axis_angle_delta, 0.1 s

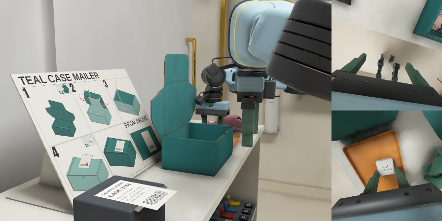R 630 -317 30, 0 -1 -100, 99 -10 0, 43. L 460 109 140, 0 0 -100, 0 -100 0, 110. Base. Camera 399 792 295, 34 -93 -16, -94 -34 0

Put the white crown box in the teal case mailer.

right position: 0.0 0.0 1.7; gripper: 3.3
